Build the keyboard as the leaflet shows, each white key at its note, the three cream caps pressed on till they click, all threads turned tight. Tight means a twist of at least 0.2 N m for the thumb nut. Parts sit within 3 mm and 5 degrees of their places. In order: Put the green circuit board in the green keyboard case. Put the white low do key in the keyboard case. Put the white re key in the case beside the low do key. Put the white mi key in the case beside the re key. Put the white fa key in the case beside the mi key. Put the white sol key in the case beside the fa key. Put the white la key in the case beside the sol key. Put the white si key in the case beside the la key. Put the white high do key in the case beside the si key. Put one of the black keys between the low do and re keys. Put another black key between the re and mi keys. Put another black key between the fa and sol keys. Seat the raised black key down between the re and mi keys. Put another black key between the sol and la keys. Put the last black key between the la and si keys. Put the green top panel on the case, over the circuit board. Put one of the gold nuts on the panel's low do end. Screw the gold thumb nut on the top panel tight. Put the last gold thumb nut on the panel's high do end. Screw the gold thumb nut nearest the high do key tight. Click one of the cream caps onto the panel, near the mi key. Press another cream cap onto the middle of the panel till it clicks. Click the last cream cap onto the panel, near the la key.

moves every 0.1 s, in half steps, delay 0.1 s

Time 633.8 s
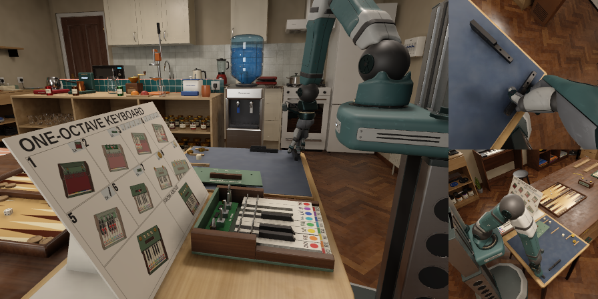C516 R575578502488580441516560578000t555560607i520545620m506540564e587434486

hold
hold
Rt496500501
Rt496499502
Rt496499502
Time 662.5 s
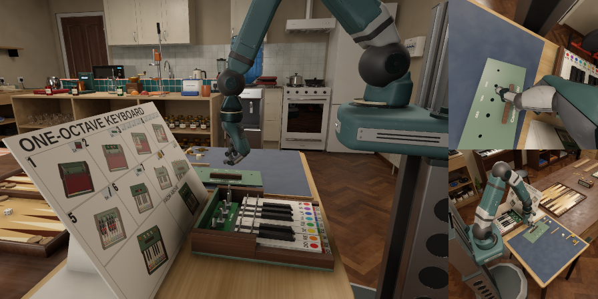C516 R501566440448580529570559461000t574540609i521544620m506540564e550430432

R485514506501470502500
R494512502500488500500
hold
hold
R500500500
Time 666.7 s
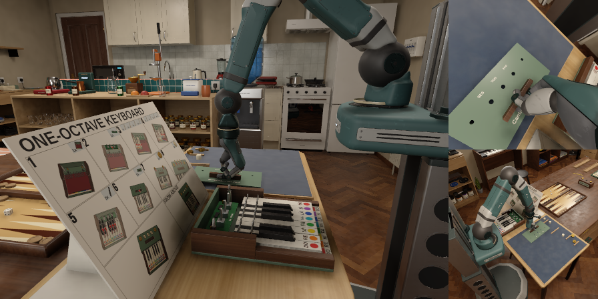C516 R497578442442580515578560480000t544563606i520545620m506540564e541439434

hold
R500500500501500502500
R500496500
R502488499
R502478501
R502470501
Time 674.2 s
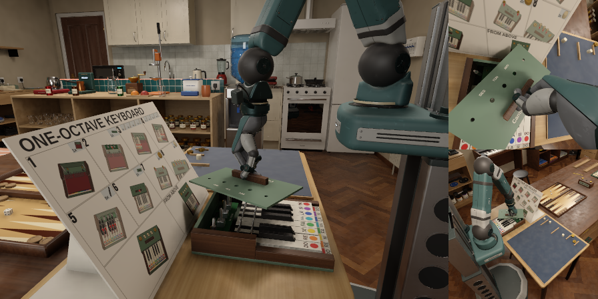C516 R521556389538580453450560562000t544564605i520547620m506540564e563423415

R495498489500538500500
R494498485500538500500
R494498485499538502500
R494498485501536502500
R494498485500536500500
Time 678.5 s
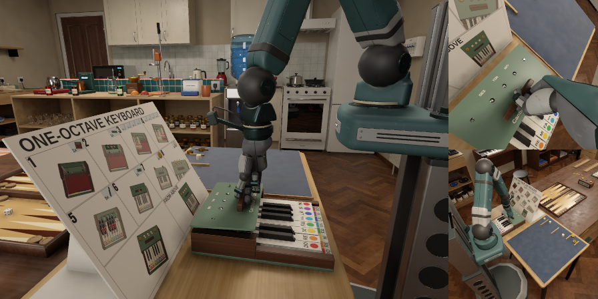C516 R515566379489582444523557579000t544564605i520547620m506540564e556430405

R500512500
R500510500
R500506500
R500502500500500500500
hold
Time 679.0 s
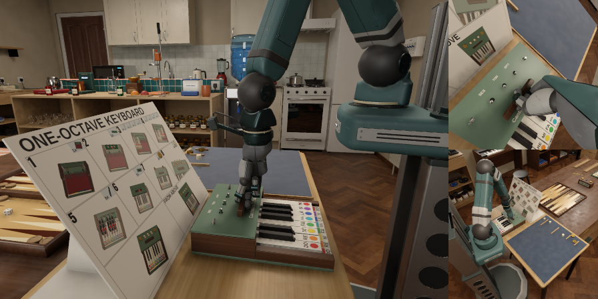C516 R515569379489582444523557579000t543564605i520548620m506540564e555432404

hold
Rt513479509
Rt513469512
Rt515469509
Rt513477502
Rt513497497
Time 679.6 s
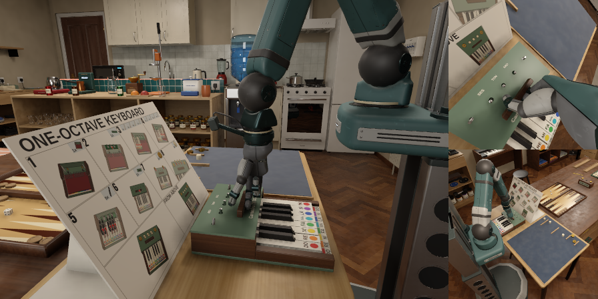C516 R515569379489582444523557579000t556537616i520548620m506540564e555432404

Rt512507494
Rt511512492
Rt510510491
Rt510507491
Rt508504493
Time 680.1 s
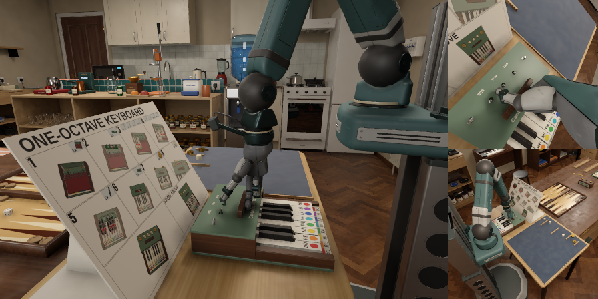C516 R515569379489582444523557579000t575540608i520548620m506540564e555432404

hold
Rt502501498
hold
R498500501
R498496501t499501500
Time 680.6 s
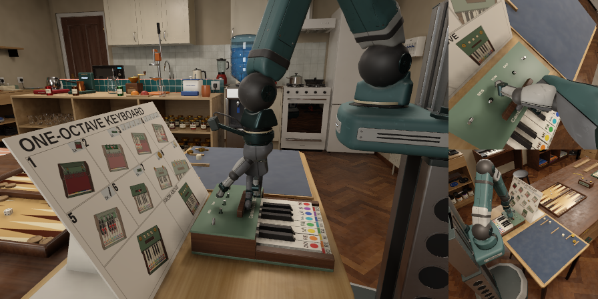C516 R515569379489582444524557579000t583544601i520548620m506540564e555432404

R500484500i499500500
R502472499
R502458499
R502454499t497499503
R500462500t494499505
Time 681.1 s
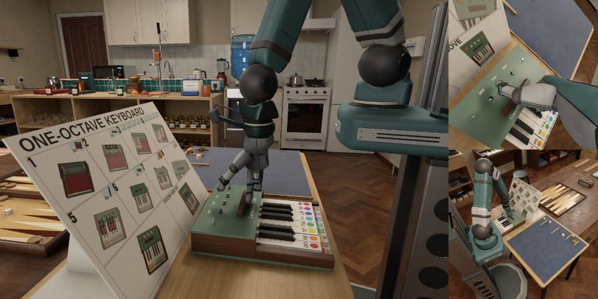C516 R515564378489582444523557579000t582545601i519548620m506540564e558429406

R500476500t493499506
hold
Rt497500503
Rt499499502
Rt499499501
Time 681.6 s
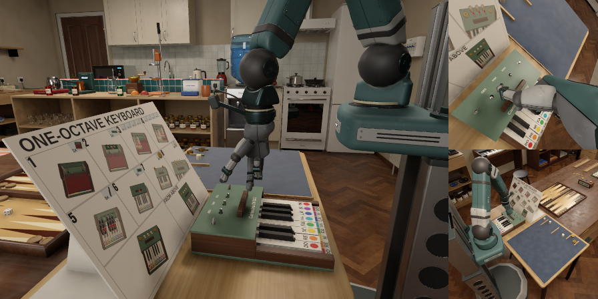C516 R515558378489582444523557579000t574544607i519548620m506540564e562426408

hold
Rt497493504i501508504m500499504
Rt486476512i502525508m500501524
Rt464458516i503540508m500526553
Rt452455510i503540502m500559554
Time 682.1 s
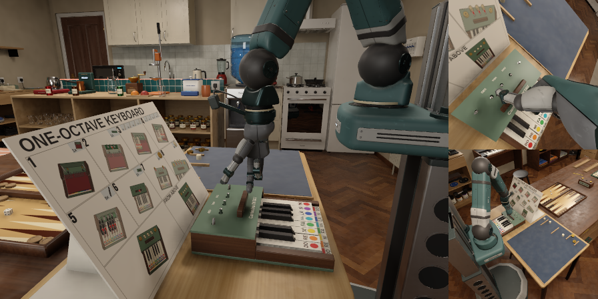C516 R515558378489582444523557579000t570534613i520558625m506538571e562426408

Rt461467502i503532496m501557534
Rt479483498i502519496m501538509
Rt488494498m501519500
hold
hold
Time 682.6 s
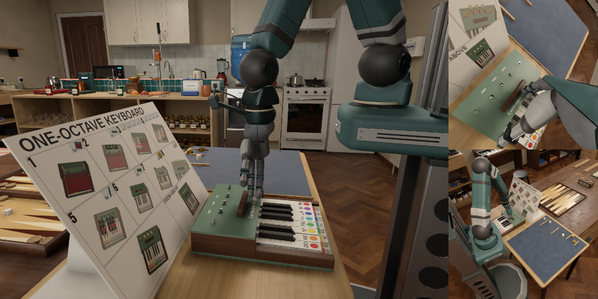C516 R515558378489582444523557579096t519488623i524604625m506601626e562426408

hold
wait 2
R501500504t500502501i500499501m500499500
R506500513498496501500t500518502i500483502m500488500
R513500530497488503500t500517501i500484501
R515498558494480508500i500488500m500489500
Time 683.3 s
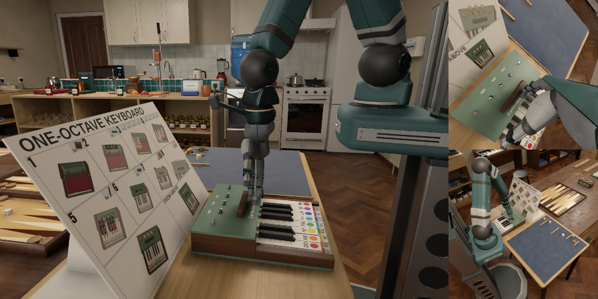C516 R516558379489582444522557579094t515493624i524601625m506603626e562425409

R512498584493472512500t500509500i500491500m500488500
R501500604494468516500t500514500i500488500m500488500
R488502612497468518500t500514500i500489500m500488500
R477500615501470518500i500490500m500488500
R474500618504472520500t500506499i499497499m500495499
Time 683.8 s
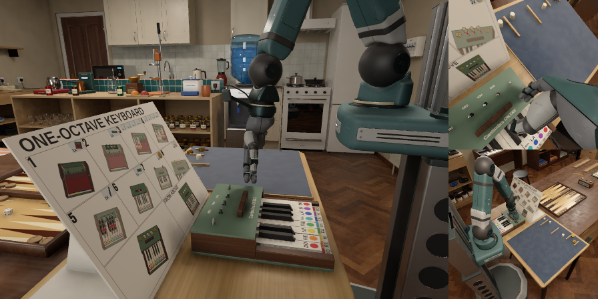C516 R517558401494579438496561579050t515516625i524579626m506583626e565421421

R474500620508472521500t500501500i500497500m500496500
R473498622512472519500t501507499i499494499m500495499
R473498624516470518500t501517496i499489498m500490497
R471498623520470517500t500503500i500498500m500498500
R468498620521470515500t499493501i501504501m500503501
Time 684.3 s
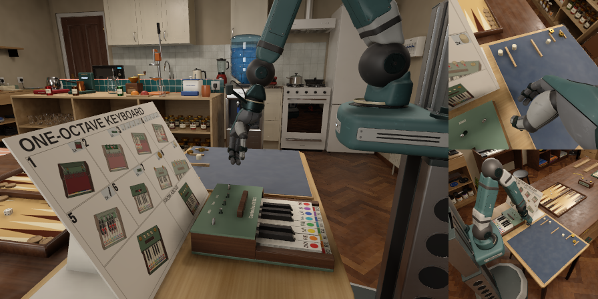C516 R511558430497583444466552578028t516527623i523569624m506571624e564421435

R463498617523468514500
R456500613526464511500
R451500610527462509500
R448498609529462508500i500501500
R448498607531462508500
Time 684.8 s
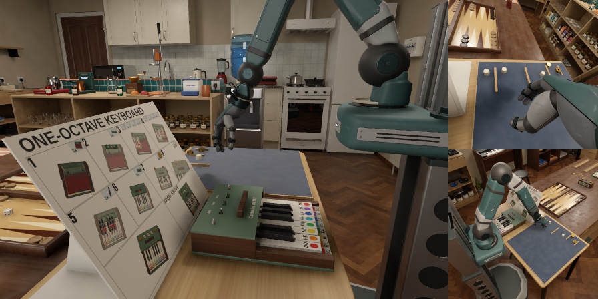C516 R500558459502592462438531572038t515521624i524573625m506574625e561424446

R448498607533462505500
R448500607532462503500
R448500607534464503500
R448500607534464503500
R445504603534466501500
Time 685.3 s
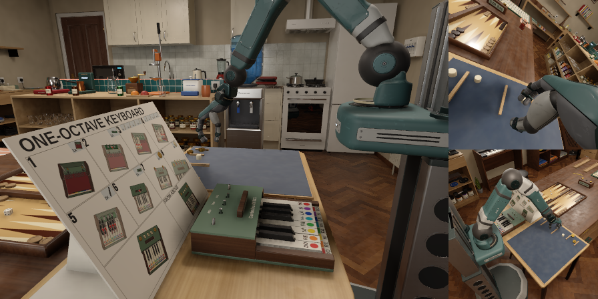C516 R487558487507599491415511552039t515520624i524574625m506574625e555431456

R441512600533468499500
R438528589530470497500
R439540576527472499500
R444548558520478498500
R456546542516484499500
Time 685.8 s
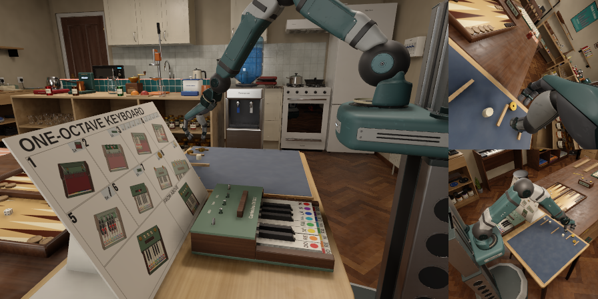C516 R472563512507598520404502528039t515520624i524574625m506574625e546444467

R475534522
R490520507504496501500
hold
R499504498501500502500
hold
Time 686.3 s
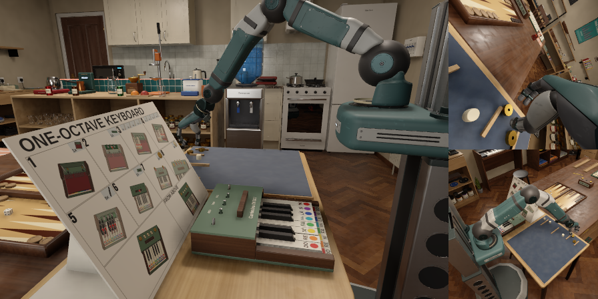C516 R465570518506596528402501520039t515520624i524574625m506574625e541454470

hold
hold
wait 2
R500510500
R500522500
R500534500
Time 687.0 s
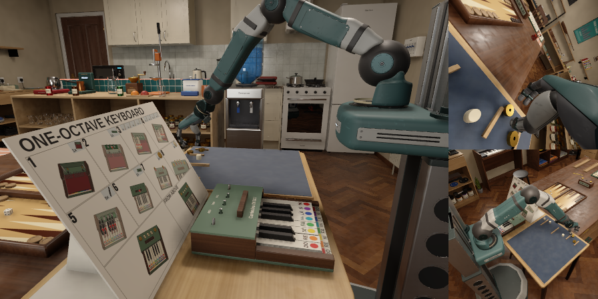C516 R465572518506596527402500520039t515520624i524574625m506574625e541454470

R500538500
R500532500
R500520500
R500510500
hold
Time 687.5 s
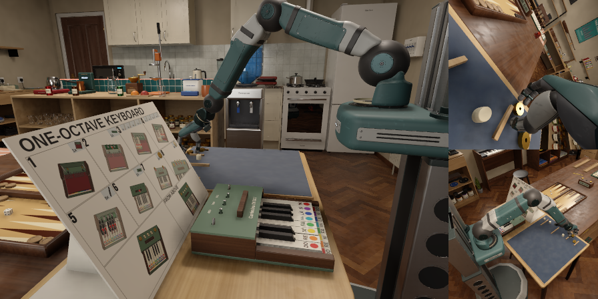C516 R465579518506596527402500520039t515520624i524574625m506574625e539459472

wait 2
Rt500504500i500495500m500495500
hold
Rt500504500i500499500
Rt500504500m500495500
hold
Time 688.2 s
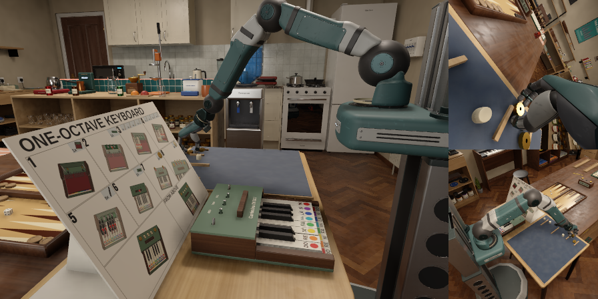C516 R465580518505596528402500520032t515524624i524573626m506569625e538460472

Rt500503500m500495500
R500500500t500503500m500495500
Rt500503500m500495500
Rt500499500i500498500m500499500
Rt501506498i499495499m500497498
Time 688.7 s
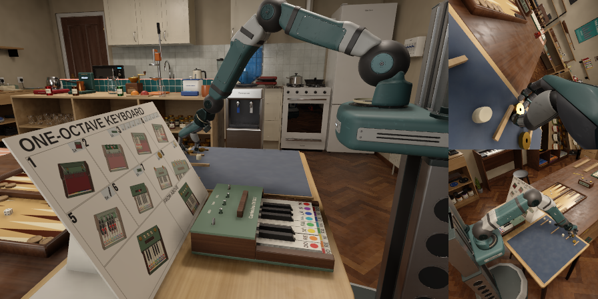C516 R465580518505596528402500520026t515528624i524573626m506564626e538460472

Rt501513496i499492498m500494497
Rt502517495i499490498m499492497
Ri499490498m499492497
Ri499489498m500491497
Rt499508498i499489498m500490496
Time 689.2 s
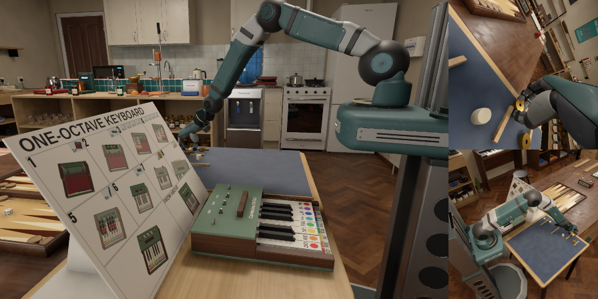C516 R465580518505596528402500520017t517535622i524571625m506563625e538460472

hold
hold
Rt498510497
hold
R502496499
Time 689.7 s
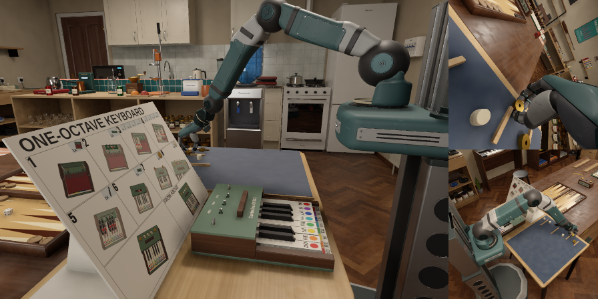C516 R465580518505596528402500520017t516534623i524570625m506561625e538460472

R504490499
R507476494
R511456488t499513496m500490496
R520440475500498500500
R533428461500496500500
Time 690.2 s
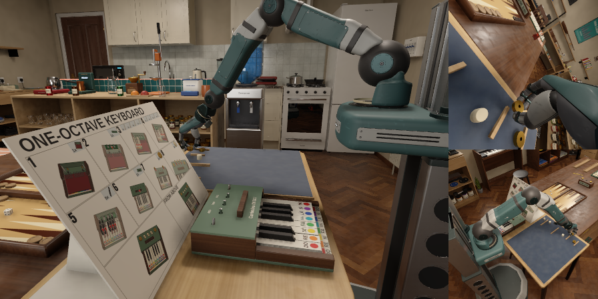C516 R467573517505596528402500520016t515533623i524567625m506561624e540456471

R543428446499494498500
R545436433499492498500
R546452420499490498500
R542472409501486498500
R540488399501482498500
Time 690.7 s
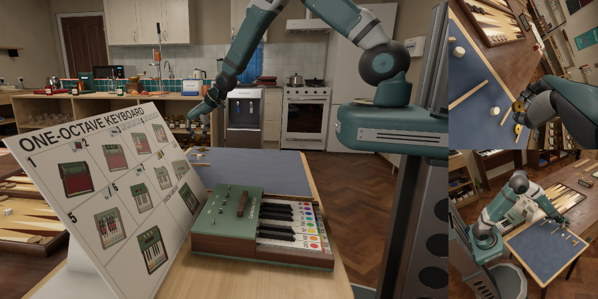C516 R478558500504596529401500513016t515533623i524567625m507560625e550437461

R538496393501480498500
R537500389499480498500
R535500390499480498500
R535500390500478500500
R534500388500478500500
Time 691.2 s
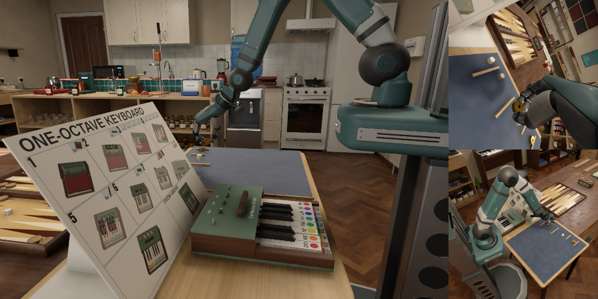C516 R487557473500595530400501496016t515533623i524567625m507560625e555429449

R534502388498478499500
R532502389496478499500
R532500389496478499500
R530500387496476501500
R525500385496474501500
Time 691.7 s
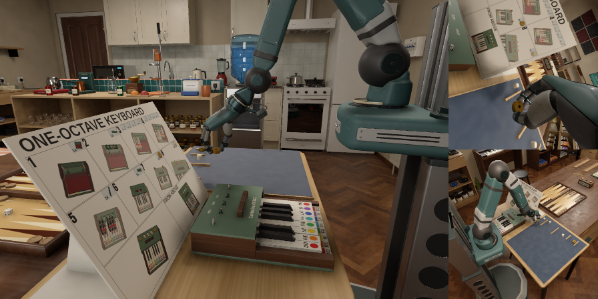C516 R496557446494596528403501476016t515533623i524567625m507560625e559424438

R518500382496472499500
R514500382498472499500
R511502380498470499500
R509500381498470499500
R509500381498470499500
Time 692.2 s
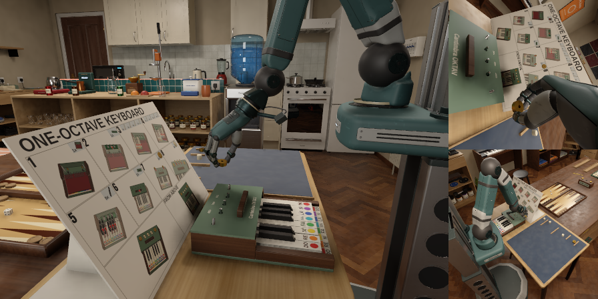C516 R500557417487596525412500453016t515533623i524567625m507560625e561423426

R511500378498470501500
R511500378498470501500
R508500377498470501500
R504500378500472500500
R496502385500474500500m499492497
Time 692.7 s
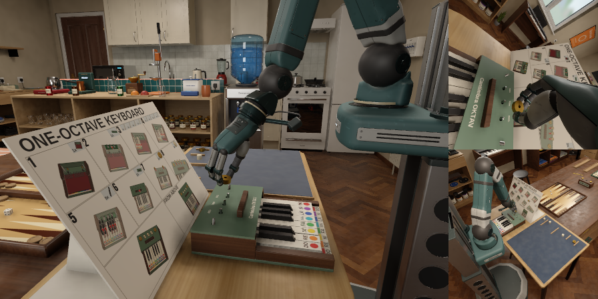C516 R502557388481596520427500431016t515533623i524567625m507560625e562424414

R484502392500478500500
R476506409498484501500
R477510436498492501500
R485514463498496501500
R493510483
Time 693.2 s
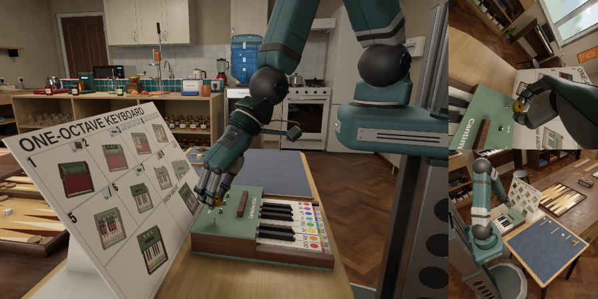C516 R497559367479596518438501422016t515533623i524567625m506561625e559429404

R500506494
R501502498
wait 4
R500500500
hold
hold
R501508504
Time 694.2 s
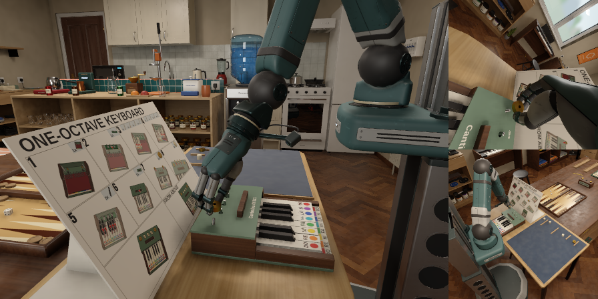C516 R496560365478596517438500421016t515533623i524567625m506561625e557431403

R500516508
R500518506
R499514504
R501508502
hold
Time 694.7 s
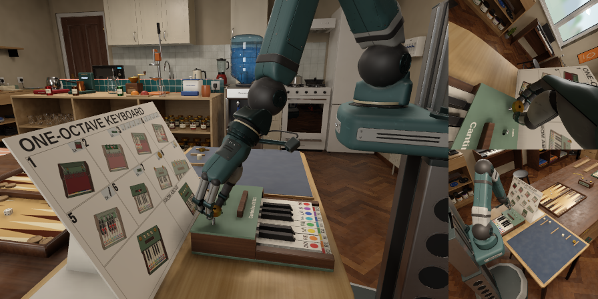C516 R496564366478596518438500422016t515533623i524567625m506561625e555432402

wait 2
R500502500
R500504500
R500506500
R500508500
R500508500
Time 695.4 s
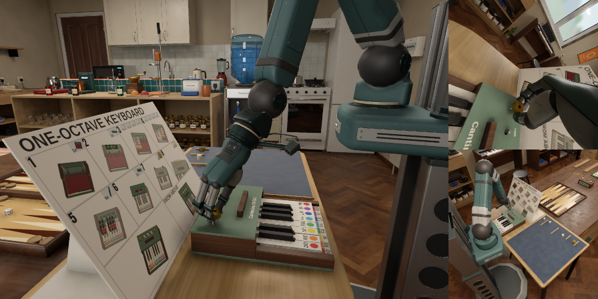C516 R497565366478596518438500422016t515533623i524567625m506561625e555433401

R501508502
R501508502
hold
hold
hold
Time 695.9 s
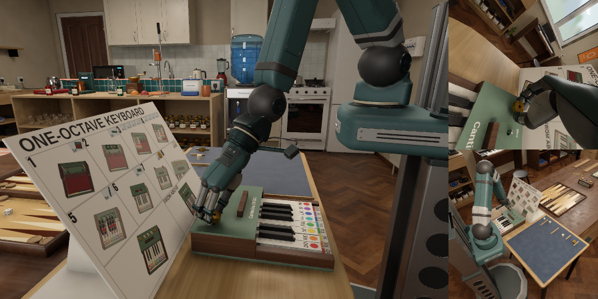C516 R496567366478596518438500422016t515533623i524567625m506561625e553435401

Rt500507498i499497499m500495498
Rt500499500i500499500m500499500
Rt500498500i500502500m500502500
Rt500496500i500504500m500504500
Rt500493500i500506500m500509500
Rt500493501i500506500m500510500
